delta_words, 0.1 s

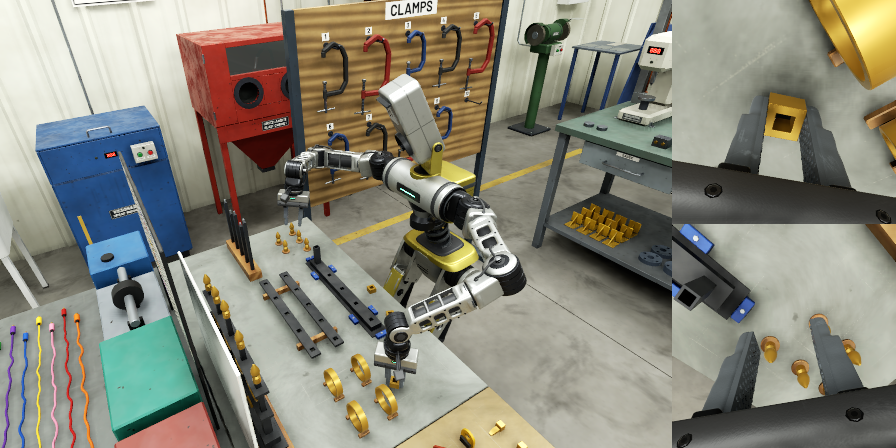R -196 832 1345, -11 99 -8, -99 -10 7, 40. L 121 997 758, 0 100 0, -96 0 28, 25. Base. Camera 1019, -2 53 85, 100 4 0

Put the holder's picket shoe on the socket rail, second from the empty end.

R left 24 away 14 tipnear 2 cw 7 tipleft 1 L left 8 up 20 away 26 cw 4 close 25 B500500500
